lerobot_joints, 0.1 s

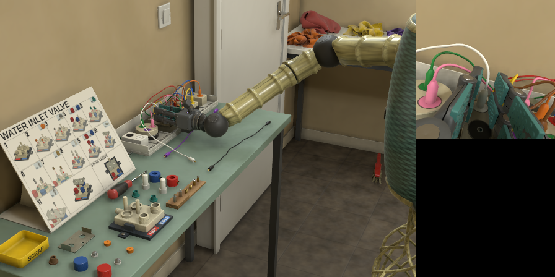R joints 76 36 72 81 -27 58 123, 1030 -223 74, 100 -7 1, -7 -100 0, 20. Torso joints 688. Base. Camera -23 1583 906, 39 -82 -41, -90 -43 0
{"j1.pos": 76.4, "j2.pos": 36.2, "j3.pos": 71.6, "j4.pos": 81.4, "j5.pos": -27.5, "j6.pos": 58.1, "j7.pos": 123.4, "grip.pos": 18, "t1.pos": 687.5, "forward.pos": 0.0, "left.pos": 0.0, "turn_left.pos": 0.0}

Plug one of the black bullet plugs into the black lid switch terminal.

{"j1.pos": 76.7, "j2.pos": 37.9, "j3.pos": 71.4, "j4.pos": 85.7, "j5.pos": -26.2, "j6.pos": 60.7, "j7.pos": 121.8, "grip.pos": 18, "t1.pos": 687.6, "forward.pos": 0.0, "left.pos": 0.0, "turn_left.pos": 0.0}
